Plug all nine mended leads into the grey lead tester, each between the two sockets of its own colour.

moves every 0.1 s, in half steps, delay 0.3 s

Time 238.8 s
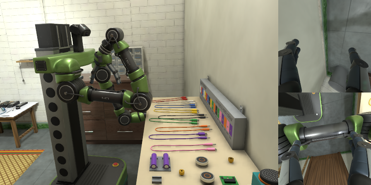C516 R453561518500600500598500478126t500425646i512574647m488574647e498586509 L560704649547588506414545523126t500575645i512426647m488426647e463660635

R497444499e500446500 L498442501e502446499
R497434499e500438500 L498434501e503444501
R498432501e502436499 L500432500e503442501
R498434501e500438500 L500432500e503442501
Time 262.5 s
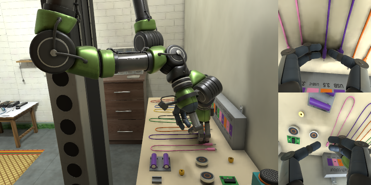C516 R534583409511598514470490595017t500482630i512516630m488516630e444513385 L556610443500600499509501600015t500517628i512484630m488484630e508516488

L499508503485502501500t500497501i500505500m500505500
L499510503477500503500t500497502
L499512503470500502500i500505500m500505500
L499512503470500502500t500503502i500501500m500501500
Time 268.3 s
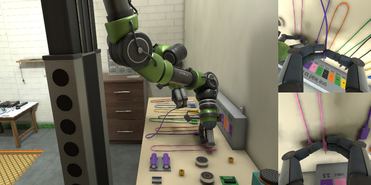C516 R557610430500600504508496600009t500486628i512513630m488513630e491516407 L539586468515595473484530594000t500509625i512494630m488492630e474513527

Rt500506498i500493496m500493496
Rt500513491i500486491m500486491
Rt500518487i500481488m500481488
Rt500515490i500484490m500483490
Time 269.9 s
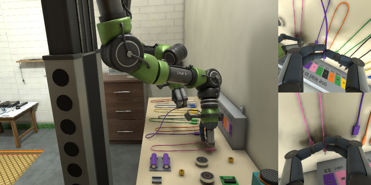C516 R557606430501598517508483598000t500492625i512507629m488509630e485517403 L539586468515595473484530594000t500509625i512494630m488492630e474513527

R453404466512502489500 L551480468497524504500
R438390456512506489500 L562488454500528504500
R420406443511512487500 L569496425503530505500
R405434435509518486500 L572504396507530505500
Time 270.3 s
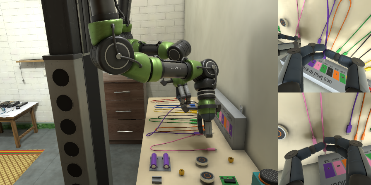C516 R553596428504598520507480598000t500492625i512507629m488509630e478518400 L544582466512595470491531595000t500509625i512494630m488492630e475514524

R403466436505524488500 L565520375514526506500
R409486444500528491500 L552536364521520505500
R428498459499526494500 L536548375525512505500
R446506470496524497500 L520554392525506505500
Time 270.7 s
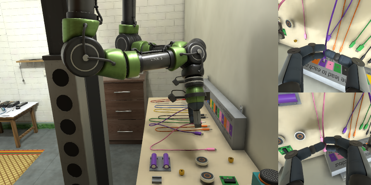C516 R540582418513596525513474596000t500492625i512507629m488509630e455516390 L556582452503596471507528596000t500509625i512494630m488492630e490518510

R464510483497520499500 L511550417525502505500
R475510491497516499500 L507542440522500504500
R485508497498512501500 L504530460517498502500
R488508499498508501500 L505520475512498501500
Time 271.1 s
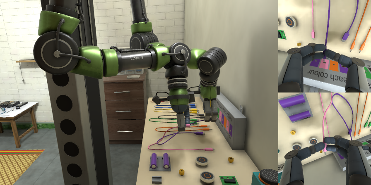C516 R531582413519596522524474593000t500492625i512507629m488509630e446513387 L561590435500599483511517598000t500509625i512494630m488492630e503517496

L506512486
L510510493503500501500
L510508497
L509506500
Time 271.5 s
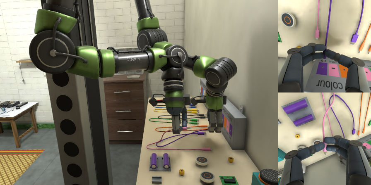C516 R529584412520596520530475592000t500492625i512507629m488509630e444513386 L562595429498600493510508599000t500509625i512494630m488492630e512514483

L505504502
hold
L501500502
hold
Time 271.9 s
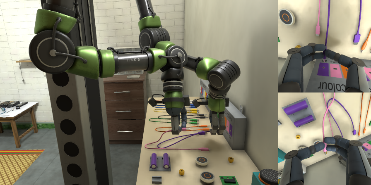C516 R528584412520596519531475592000t500492625i512507629m488509630e444513385 L563596428498600494510507599000t500509625i512494630m488492630e514513480

hold
hold
hold
hold
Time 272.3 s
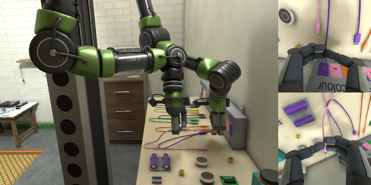C516 R528584412520596519531475592000t500492625i512507629m488509630e444513385 L564596428498600493510507599000t500509625i512494630m488492630e514513480

hold
hold
L507498501
L516496501
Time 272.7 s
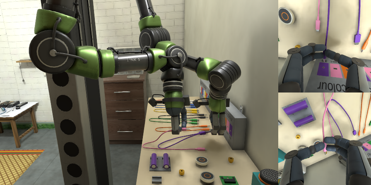C516 R528584412520596519531475592000t500492625i512507629m488509630e444513385 L564596428498600493510507599000t500509625i512494630m488492630e514513480

L522496499
L524496499
L522498499
L520498499
L516498501
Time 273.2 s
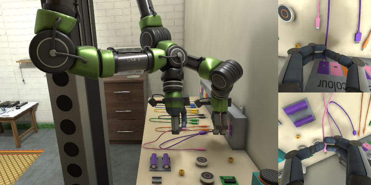C516 R528584412520596519531475592000t500492625i512507629m488509630e444513385 L566596428498600493510507599000t500509625i512494630m488492630e515512479

L513498500
L509498500
hold
hold
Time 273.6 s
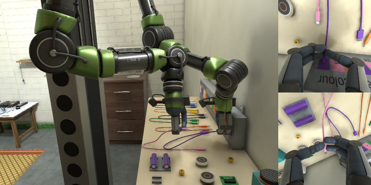C516 R528584412520596519531475592000t500492625i512507629m488509630e444513385 L569596428498600493510507599000t500509625i512494630m488492630e518511478

hold
hold
L506498499
L509498500
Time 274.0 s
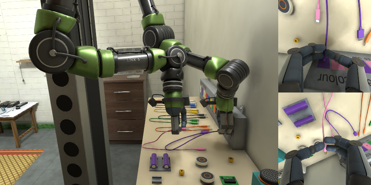C516 R528584412520596519531475592000t500492625i512507629m488509630e444513385 L570596428498600493510507599000t500509625i512494630m488492630e518511477

L515498499
L520498499498502501500
L526496498498506501500
L529496496500508500500
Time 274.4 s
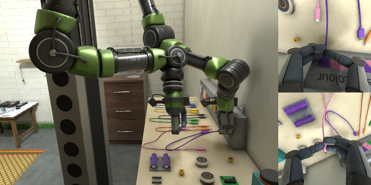C516 R528584412520596519531475592000t500492625i512507629m488509630e444513385 L571596428498600493510507599000t500509626i512494630m488492630e518511477

L529496496
L530496493499504498500
L531496495
hold
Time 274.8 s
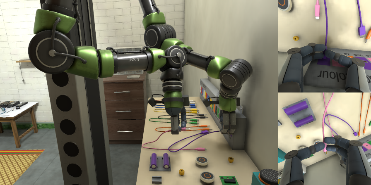C516 R528584412520596519531475592000t500492625i512507629m488509630e444513385 L572596428496600494513507599000t500509626i512493630m488492630e520510476

L530498498
L529498498
L524498499
L521498498
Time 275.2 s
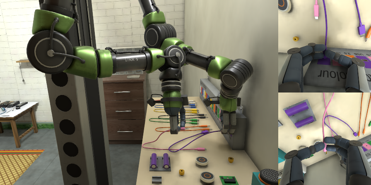C516 R527584412520596519531475592000t500492625i512507629m488509630e444513385 L573596428496600494514507599000t500509626i512493630m488492630e521510475

L519498497
hold
hold
hold
hold
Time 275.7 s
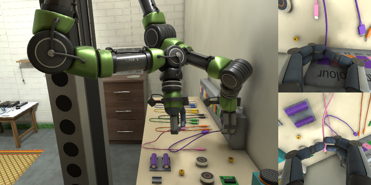C516 R528584412520596519531475592000t500492625i512507629m488509630e444513385 L573596428497600494514507599000t500509626i512493630m488492630e520510476

Lt500485489i500514490m500516490
Lt500493496i500506495m500507495
Lt500503502i500496499m500497499
Lt500507504i500492501m500494501
Lt500508505i500492501m500494501
Lt500508504i500492501m500495501
Lt500502501i500492502m500496501
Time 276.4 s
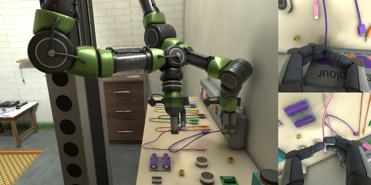C516 R528584412520596519531475592000t500492625i512507629m488509630e444513385 L573596428497600494514507599000t500509625i512493630m488491630e520510476

R503500501
L512496493i500492503
L502494495
L490492498i500496502m500501500
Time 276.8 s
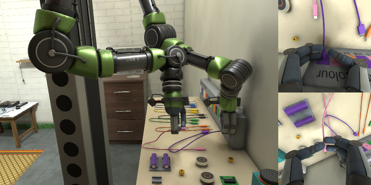C516 R528584412520596519531475592000t500492625i512507629m488509630e444513385 L573596428496600494515507599013t500517630i512488629m488484631e520510476

L487486500i500502500
L486478503i500504500
L484470504i500504499
L480466506m500501500
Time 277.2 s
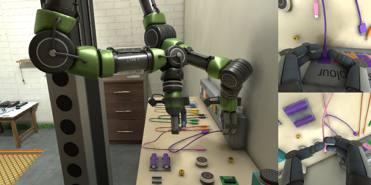C516 R528584412520596519531475592000t500492625i512507629m488509630e444513385 L573596427497600493515507599016t500516630i512481631m488484631e520510476

R497498504499502498500 L479468511496502497500
R500500504499504498500 L476466524493506495500
R500500504500506500500 L474462541487508493500
R502500508500508500500 L474470570485502492500
